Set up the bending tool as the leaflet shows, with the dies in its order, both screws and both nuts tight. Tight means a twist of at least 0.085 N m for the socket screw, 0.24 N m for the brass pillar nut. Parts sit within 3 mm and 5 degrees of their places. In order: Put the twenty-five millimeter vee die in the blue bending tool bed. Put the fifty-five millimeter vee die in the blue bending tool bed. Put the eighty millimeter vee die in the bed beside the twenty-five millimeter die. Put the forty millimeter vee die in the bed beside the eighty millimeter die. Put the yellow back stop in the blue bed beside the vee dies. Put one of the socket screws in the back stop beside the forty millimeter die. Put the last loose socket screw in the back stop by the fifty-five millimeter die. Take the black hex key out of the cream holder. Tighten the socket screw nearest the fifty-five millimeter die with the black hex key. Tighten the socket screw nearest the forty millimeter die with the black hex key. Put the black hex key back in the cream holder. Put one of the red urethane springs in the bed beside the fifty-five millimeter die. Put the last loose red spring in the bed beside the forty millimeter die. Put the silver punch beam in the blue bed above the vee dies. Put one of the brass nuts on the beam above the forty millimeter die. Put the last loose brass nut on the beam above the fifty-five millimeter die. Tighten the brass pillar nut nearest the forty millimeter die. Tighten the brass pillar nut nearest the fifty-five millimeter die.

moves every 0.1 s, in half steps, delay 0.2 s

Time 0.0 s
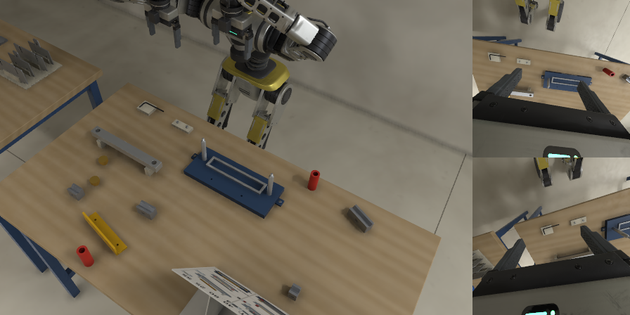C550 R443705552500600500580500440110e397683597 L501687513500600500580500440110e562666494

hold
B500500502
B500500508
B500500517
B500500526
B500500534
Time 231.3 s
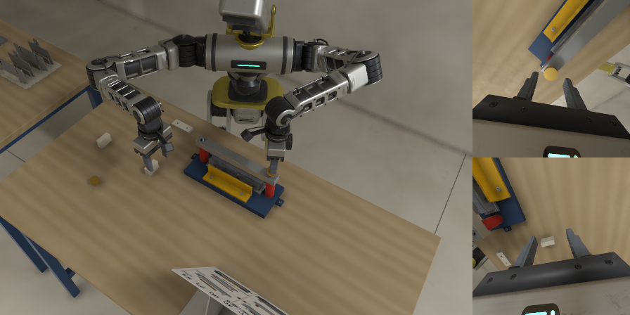C550 R443742445500600500444500417058e400701499 L533734438500600500505500600050e593673476

R391532508500474502500 L502500500500498500500
R391534508500474502500
R391536508500472500500
R394540509500472500500
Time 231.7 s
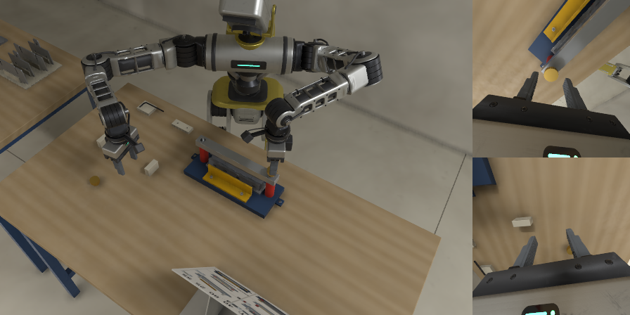C550 R421748447500600500459500409058e393705512 L533735438500600500504500600050e593674476

R404542507500474500500
R417544505500476500500
R440542504498482502500
R460538504498488502500
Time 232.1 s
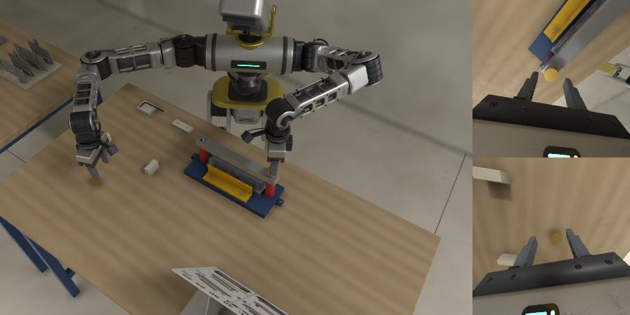C550 R396758448501600500480501402058e389708520 L533735438500600500504500600050e594674476

R480528502
R494518499500498500500
R500508498
R502502500
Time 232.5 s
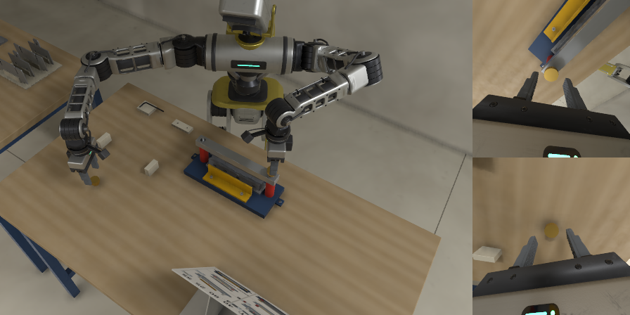C550 R388765449500600500488500401058e389710521 L533735438500600500504500600050e594674476

hold
hold
hold
R502506500e500494500 Le500500500
R502514500
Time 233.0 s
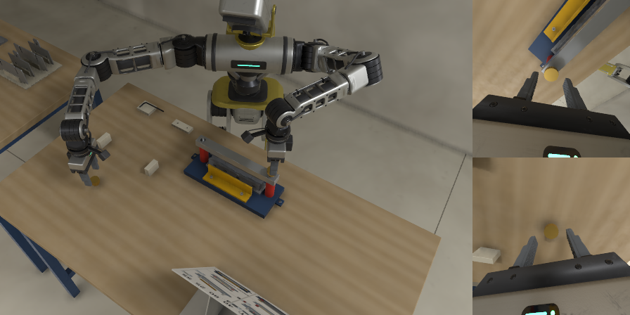C550 R388766449500600500488500401058e389711521 L533735438500600500504500600050e594674476

R502522500
R502528500
R502526500
R500518500
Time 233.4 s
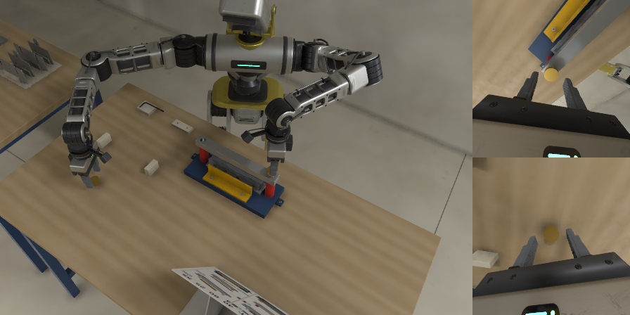C550 R388770449500600500488500401058e389710521 L533735438500600500504500600050e594674476

R500508500
hold
hold
R500500500500500500460
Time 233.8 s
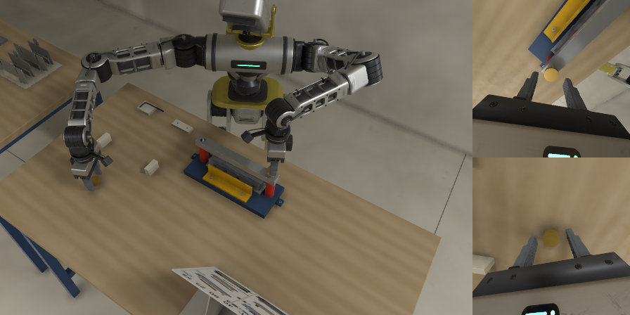C550 R389773449500600500488500401058e389711521 L533735438500600500504500600050e594674476

R500500500500500500460
R500500500500500500460
R500500500500500500490
R500500500500500500490
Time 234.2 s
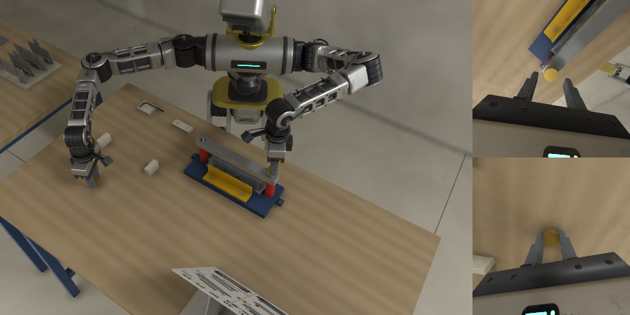C550 R389773449500600500488500401030e389711521 L533735438500600500504500600050e594674476

R500500500500500500490
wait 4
L500508500
L500516500500502500500
L500524500
L500530500
L500526500
L500518500
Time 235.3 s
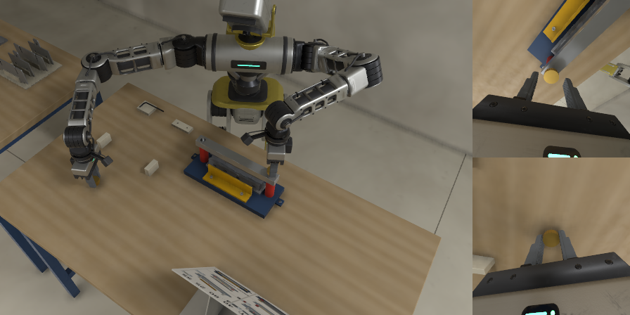C550 R389773449500600500488500401030e389711521 L533737438500600500505500600050e594675475

L500510500
hold
hold
L500500500500500500460
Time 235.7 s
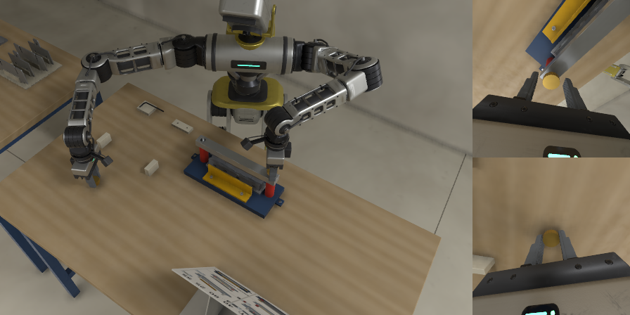C550 R389773449500600500488500401030e389711521 L533742438500600500505500600050e594677475

L500500500500500500460
L500500500500500500462
hold
hold
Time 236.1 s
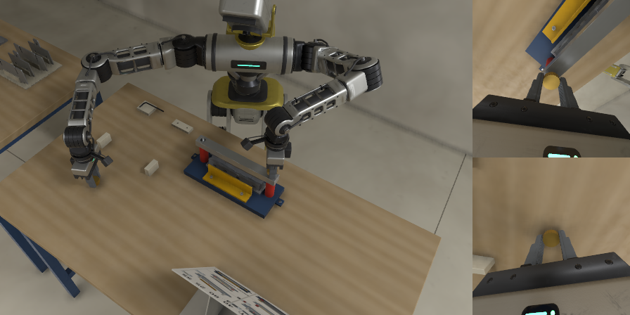C550 R389773449500600500488500401030e389711521 L533742438500600500505500600030e594677475

hold
R500490500
R500478500
R502460500500498500500
R509446502500492500500
R524436507500478500500
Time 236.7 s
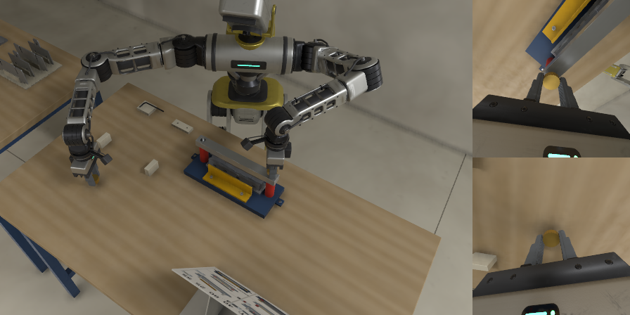C550 R389770449500600500488500401030e389711521 L533742438500600500505500600030e594677475

R543434512500460500500
R567436517502442500500
R584442522502428500500
R595448526500422500500
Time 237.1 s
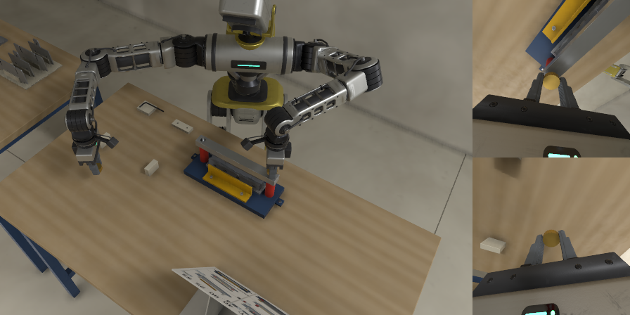C550 R396756451500600499512500401030e388708522 L533742438500600500505500600030e594677475

R602452528500422500500
R606456529502422500500e507482482
R610460529502422498500
R610464529502422498500
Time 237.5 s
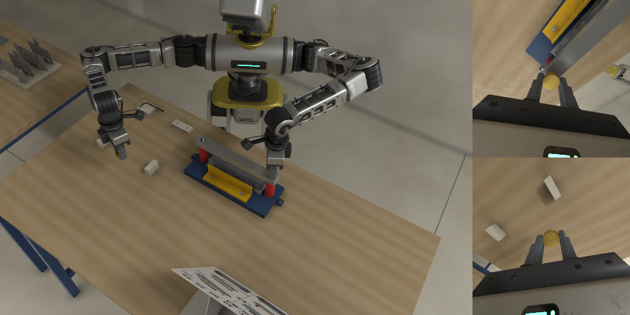C550 R417744457499600499565500424030e389706522 L533742438500600500505500600030e594677475

R610466529502422500500
R612470530502422500500
R614476530502420498500e535474440
R614482530500416498500
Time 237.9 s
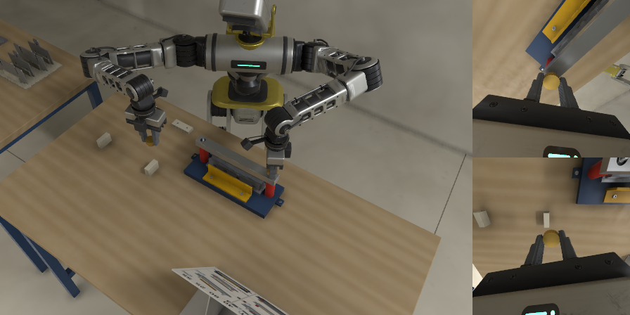C550 R438737462499600500594500467030e392702514 L533742438500600500505500600030e594677475

R612486530500414500500
R603496526502418500500
R588508523502426498500
R562520516502446498500
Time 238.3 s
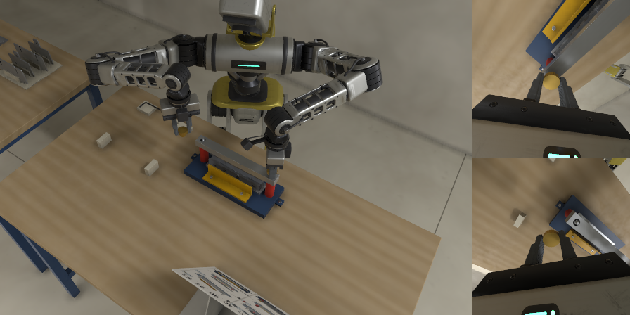C550 R466733470499600500593501537030e401697500 L533742438500600500505500600030e594677475

R537524511500466498500
R517522505500482498500e509504492
R504518501
R500510500
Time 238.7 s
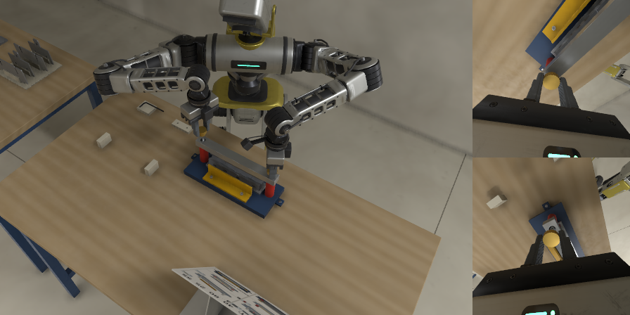C550 R478736473500600500574500567030e409698490 L533742438500600500505500600030e594677475

hold
hold
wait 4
R500504500500476500500
R502508500500452500500
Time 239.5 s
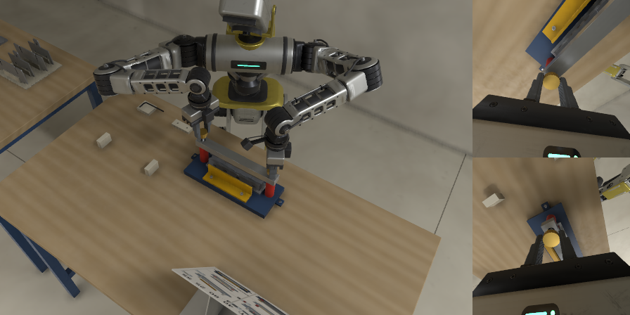C550 R478739473500600500572500569030e409699490 L533742438500600500505500600030e594677475

R502510500500450500500
R500512500500460502500
R500510500500476500500
R500508500
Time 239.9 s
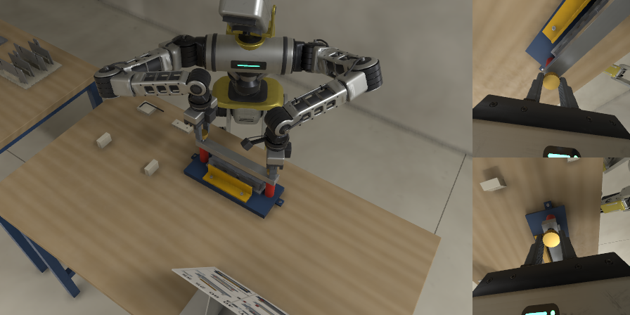C550 R478740473500600500551500586030e409701489 L533742438500600500505500600030e594677475

R500504500
hold
hold
R500504500500550500500e498490502 L500500500500548500500e502504500
R500504500500600500500 L500500500500594500500
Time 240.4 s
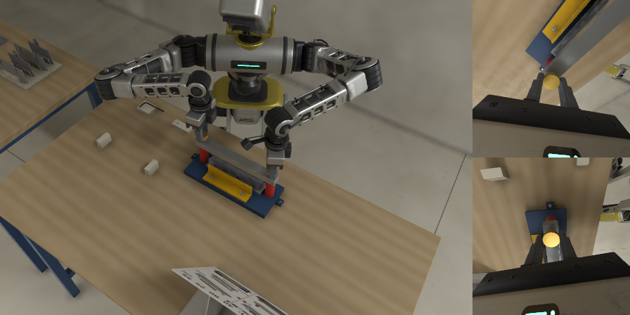C550 R478742473500600500542500591030e409702489 L533742438500600500505500600030e594677475

R500504500500616500500 L500500500500610500500
R500504498500618500500 L500500500500610500500e507516494
R500502498500618500500 L500500500500610500500
R500502498500618500500e501484504 L500500500500612500500
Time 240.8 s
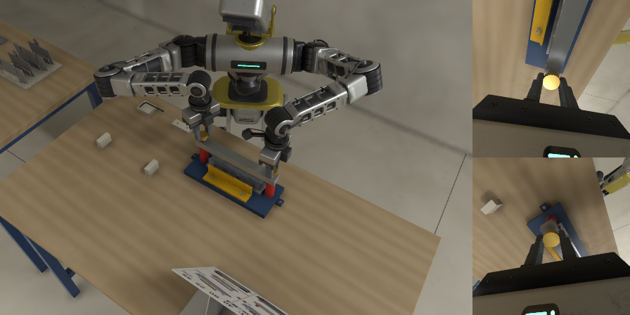C550 R478742473500600500585500553030e409700490 L533742438500600500558500582030e595680474

R502502498500620500500 L500500500500612500500
R500502498500620500500 L500500500500610500500e503514495
R500502498500618500500 L500500500500610500500
R500502498500618500500e499482506 L500500500500612500500
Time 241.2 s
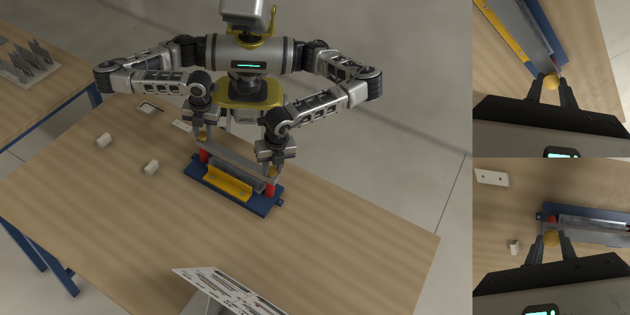C550 R478742473500600500594500467030e409697490 L533742438500600500599500510030e596684472

R500502498500618500500 L500500500500612500500
R500502498500618500500 L500500500500610500500e502510498
R500502498500618500500 L500500500500610500500
R500502498500618500500e501482506 L500500500500612500500
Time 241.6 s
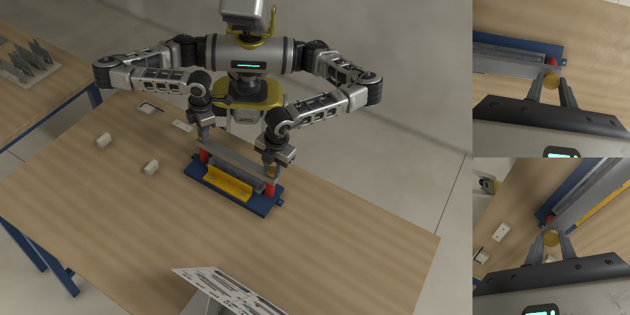C550 R478742473500600500534500406030e409693492 L533742438500600500573500432030e597688471

R500502498500618500500 L502500500500612500500
R500502498500618500500 L502500500500610500500e502508498
R500502498500616500500 L502500500500610500500
R500502498500616500500 L502500500500610500500
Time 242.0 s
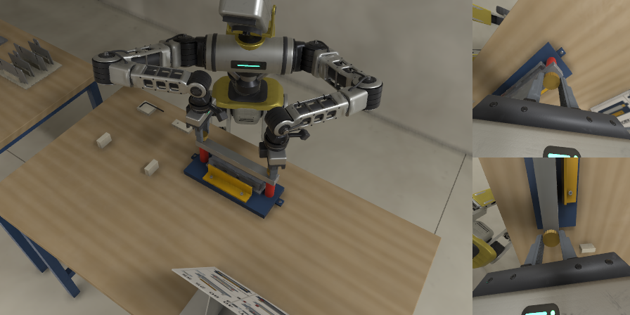C550 R478742473500600500448500415030e409690493 L533742438500600500497500400030e597691470

R500502498500616500500e502480508 L502500500500612498500e500508498
R500502498500616500500 L502500500500612500500
R500502498500618500500 L502500500500610500500
R500502500500618500500 L502500500500610500500e500506498
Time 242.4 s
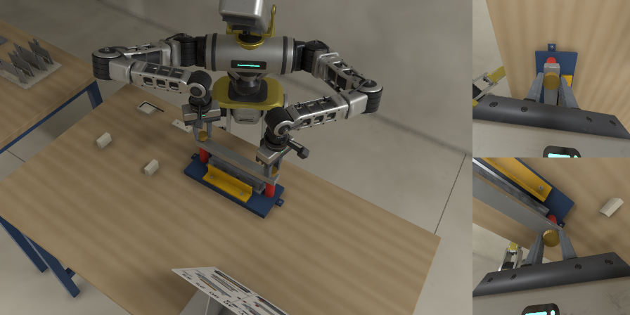C550 R478742473500600500403500476030e409686494 L533742438500600500431500428030e597693470

R500502500500616500500 L500500500500612500500
R500502500500616500500e504478509 L500500500500612500500
R500500500500616500500 L500500500500610500500
R500500500500608500500 L500500500500602500500e500502500
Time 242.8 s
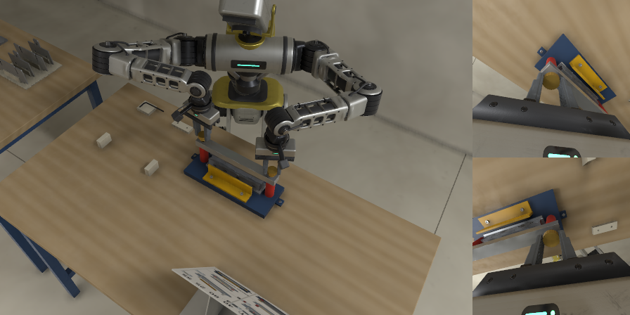C550 R478742473500600500428500569030e410682495 L533742438500600500401500516030e597695469

R500500500500566500500 L500500500500564500500
R500500500500522500500 L500500500500522500500
L500500500500504500500
hold
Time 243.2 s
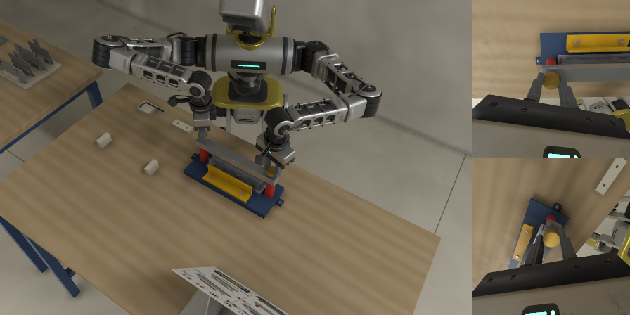C550 R478742473500600500492500600030e410679497 L533742438500600500434500575030e597696469

R500500498500500500514 L500500500500500500514
R500500500500500500508 L500500500500500500508
R500502500
hold
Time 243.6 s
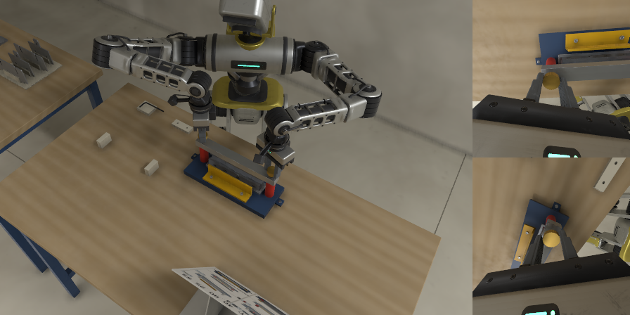C550 R478742473500600500493500600044e410679497 L533742438500600500435500576043e597696469

R500500500500492500500 L500500500500492500500
R500498500500452500500 L500500500500452500500
R500500500500412500500 L500500500500412500500
R500500500500394500500e497514495 L500500500500394500500
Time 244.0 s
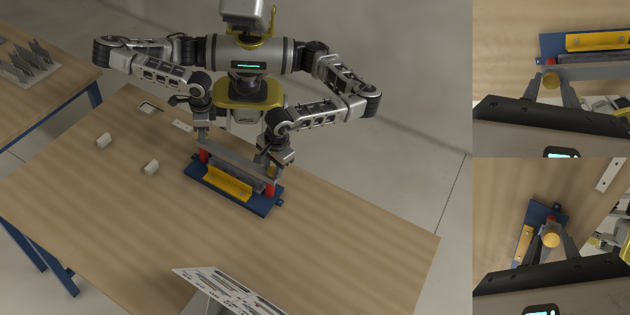C550 R478742473500600500491500600038e410679497 L533742438500600500434500575038e597696469

R500500500500390500500 L500500500500390500500
R500500500500390500500 L500500500500390500500e498484502
R500500498500390500500 L500500500500390500500
R500500500500390500500 L500498500500390500500
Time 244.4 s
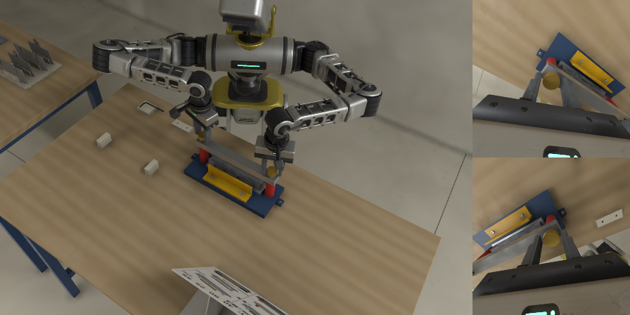C550 R478742473500600500425500567038e410682495 L533742438500600500400500509038e597696469

R502500500500390500500e499514494 L500500500500390500500
R502500500500390500500 L500500498500388500500e498486502
R500500500500390500500 L500500500500390500500
R500500500500390500500 L500500500500390500500
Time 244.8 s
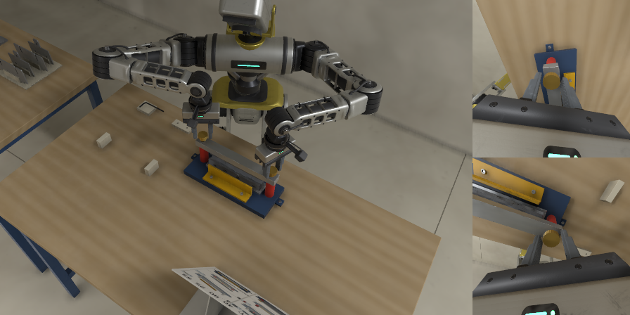C550 R478742473500600500401500488038e409686494 L533742438500600500427500432038e597693470

R500502500500390500500 L500500500500390500500e496486503
R500502500500390500500 L500500500500390500500
R500500500500390500500e498510498 L500500500500390500500
R500500500500390500500 L500500500500390500500e497482505
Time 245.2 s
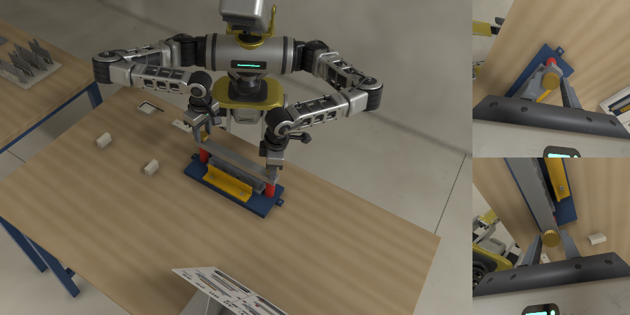C550 R478742473500600500443500418038e409690492 L533742438500600500503500400038e597690471

R500500502500390500500 L500498500500390500500
R500500502502390500500 L500500500500390500500
R500500500500390500500 L500500500500390502500e499486504
R500500500500388500500 L500500500500388502500
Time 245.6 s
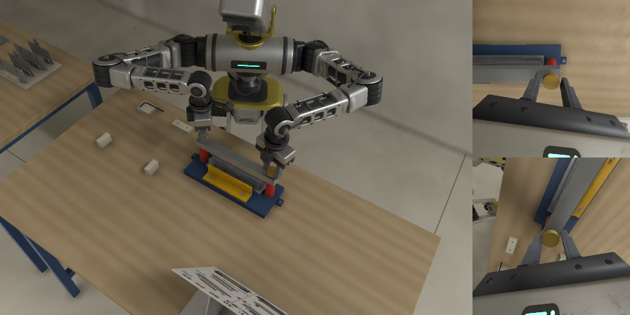C550 R478742473500600500523500403038e409693492 L533742438500600500577500436038e597687471

R498500500500388500500e500510498 L500500500500390500500
R500500500500390500500 L500500500500390500500
R500500500500390500500 L500500500500390500500e495480507
R500500500500390500500 L500500500500390500500
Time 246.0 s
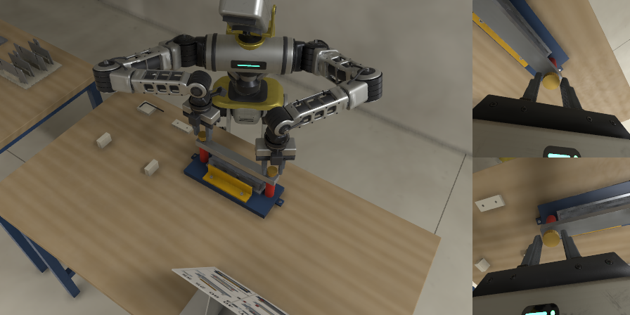C550 R478742473500600500589500454038e409696491 L533742438500600500599500515038e596684472

R500500500500390500500 L500500500500390500500
R500500500500390500500e501508496 L500500500500390500500e496478509
R500500500500398502500 L500500500500398502500
R498500500500436500500 L500498500500436500500
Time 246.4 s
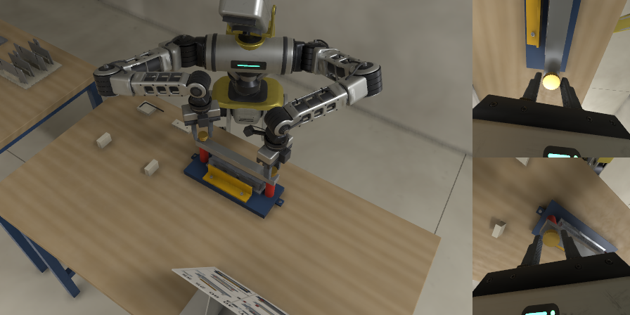C550 R478742473501600500597499525038e409700490 L533742438500600500563500578038e595680473

R500500500500478500500 L500500500500478500500
R500500500 L500500500
hold
R500500500500502500462 L500500500500500500462
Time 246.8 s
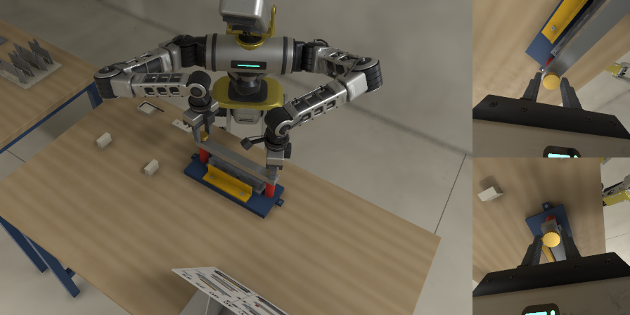C550 R478742473500600500565500576038e409701489 L533742438500600500508500600038e594677474

L500500500
R500500500500500500500
hold
R500500500500508500500 L500500500500508500500
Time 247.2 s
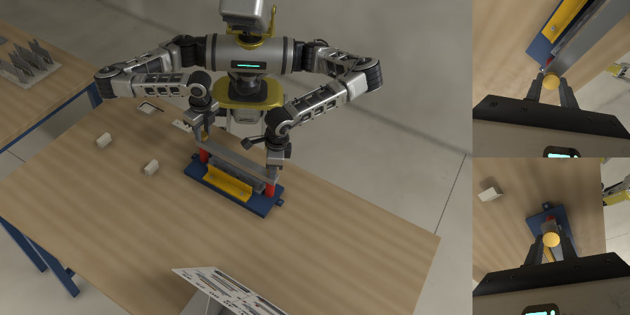C550 R478742473500600500566500575031e409701489 L533742438500600500508500600031e594677475

R500500500500546500500 L500500500500548500500
R500500500500588500500 L500500500500590500500e505514495
R500500500500608500500 L500500500500606500500
R500502500500610500500e501484504 L500500500500610500500
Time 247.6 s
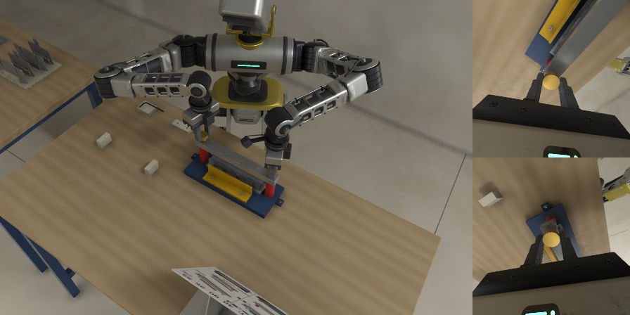C550 R478742473500600500571500570031e409701489 L533742438500600500515500599031e595679474

R500502500500610500500 L500500500500610500500
R500502500500610500500 L500500500500610500500e503514495
R500502500500610500500 L500500500500610500500
R502502500500612500500e501484504 L500500500500610500500
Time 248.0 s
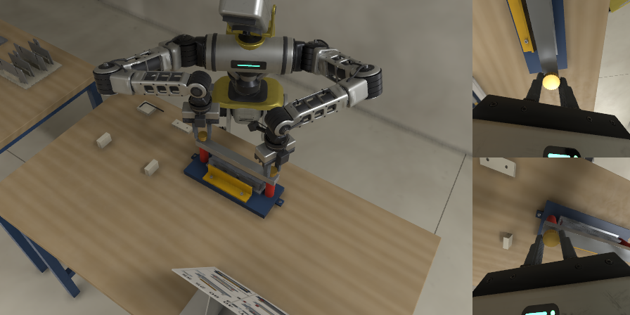C550 R478742473500600500599500487031e409698490 L533742438500600500587500548031e596683473

R502502500500612500500 L500500500500610500500
R500502498500610500500 L500500500500612500500e504512497
R500502498500610500500 L500500500500612500500
R500502498500610500500 L500500500500610500500
